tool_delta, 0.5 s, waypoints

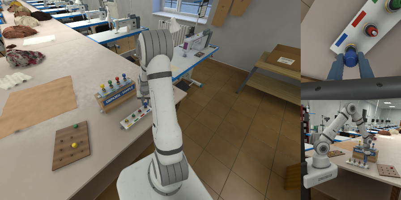R -38 651 574, 0 100 0, -100 0 0, 26. Base. Camera 730, 0 73 69, 100 0 0

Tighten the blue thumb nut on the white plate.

R500500500500501618490 B501500500
